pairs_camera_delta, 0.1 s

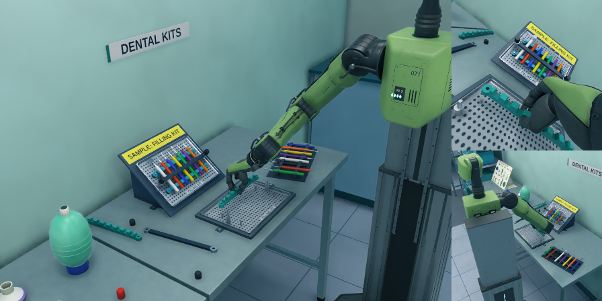R 39 141 1608, -1 88 48, -84 -27 47, 7, tips 15 34 124, 23 56 125, 6 55 125, -10 37 58. Base. Camera 917, -4 -89 -45

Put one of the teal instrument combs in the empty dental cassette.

position x=+1 y=+17 z=+8 rotation rx=-1.2 ry=+0.1 rz=-1.2 grip=-7 thumb thumb_x=+2 thumb_y=+20 thumb_z=-7 index index_x=-2 index_y=-10 index_z=-4 middle middle_x=+0 middle_y=-9 middle_z=-4 ring ring_x=+0 ring_y=+0 ring_z=+0 | base forward=+0 left=+0 turn_left=+0.0
